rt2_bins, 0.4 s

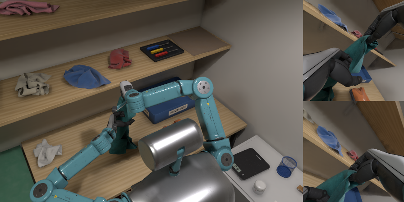R 525 -46 487, 50 -16 -85, 81 -25 52, 2, tips 11 34 125, 21 49 125, 2 52 127. L 463 -40 392, 0 -98 -21, -100 0 0, 32, tips 16 -23 124, 21 -71 125, 4 -70 126. Base. Camera -372 408 1311, 63 -43 -65, -54 -84 4

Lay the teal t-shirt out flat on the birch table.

0 128 128 128 128 128 128 255 128 128 128 128 128 128 128 128 128 130 126 129 128 128 128 206 128 124 128 128 132 128 128 134 128 128 128 128
